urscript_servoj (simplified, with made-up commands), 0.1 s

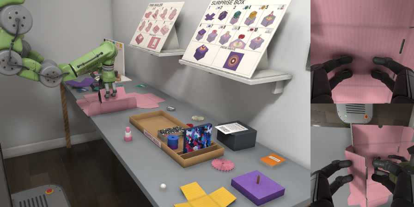R joints -6 -18 70 61 138 144 45, 474 -98 103, 1 24 -97, 2 97 24, 42, tips 19 -29 131, 18 29 131, -18 29 131, -18 -29 131. L joints -21 9 29 64 45 -127 -24, 514 32 0, 1 0 -100, 0 100 0, 42, tips 18 29 130, 18 -28 130, -18 -29 130, -18 29 130. Torso joints 710. Base. Camera -4 -1423 533, 48 81 -33, 86 -51 1
right: servoj([-0.0997, -0.3128, 1.2143, 1.0703, 2.4056, 2.5076, 0.7938])
right: rq_move(170)
right: set_thumb([0.019, -0.029, 0.131])
right: set_index([0.018, 0.029, 0.131])
right: set_middle([-0.018, 0.029, 0.131])
right: set_ring([-0.018, -0.029, 0.131])
left: servoj([-0.3654, 0.1561, 0.5145, 1.1145, 0.7876, -2.2217, -0.4180])
left: rq_move(171)
left: set_thumb([0.018, 0.029, 0.130])
left: set_index([0.018, -0.028, 0.130])
left: set_middle([-0.018, -0.029, 0.130])
left: set_ring([-0.018, 0.029, 0.130])
set_torso([0.710])
set_base([0.000, 0.000, 0.0000])

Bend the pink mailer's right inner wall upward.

right: servoj([-0.0840, -0.3131, 1.2445, 1.0497, 2.3874, 2.5410, 0.7586])
right: rq_move(173)
right: set_thumb([0.018, -0.027, 0.130])
right: set_ring([-0.018, -0.029, 0.130])
left: servoj([-0.3698, 0.1669, 0.4683, 1.0962, 0.7488, -2.1599, -0.4475])
left: rq_move(124)
left: set_thumb([0.019, 0.032, 0.133])
left: set_index([0.018, -0.048, 0.137])
left: set_middle([-0.018, -0.036, 0.134])
left: set_ring([-0.018, 0.034, 0.134])
set_torso([0.708])
set_base([0.000, 0.000, 0.0001])
